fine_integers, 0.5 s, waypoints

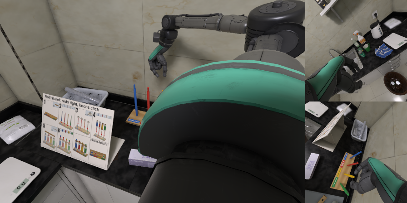R 289 -652 1175, -34 2 -94, 94 -8 -34, 12, tips 15 28 124, 15 66 125, 6 43 74, -10 40 66, -22 40 59. L 386 300 1253, -1 0 -100, -99 -14 1, 30, tips 15 -24 125, 24 -69 126, 6 -69 126, -10 -41 66, -21 -39 59. Base. Head -63 38. Camera 40 -77 1507, 35 -70 -62, -89 -45 0
28868,-65185,117501,-21153,-19421,3445,1160,1456,2788,12435,1542,6569,12534,646,4326,7421,-968,4047,6593,-2164,3956,5930,38557,30047,125286,23696,-20582,-127,3026,1468,-2409,12457,2424,-6944,12588,602,-6926,12557,-1026,-4055,6638,-2119,-3934,5928,0,0,0,-11007,6669

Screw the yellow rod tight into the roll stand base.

28352,-66365,116040,-10720,-27849,4914,1146,1413,2794,12434,1451,6563,12511,654,4348,7397,-970,4057,6597,-2127,3952,5862,38621,30032,125271,23697,-20582,-135,2980,1480,-2380,12455,2417,-6872,12589,600,-6930,12554,-1030,-4057,6652,-2156,-3935,5856,-7,0,0,-10998,6670
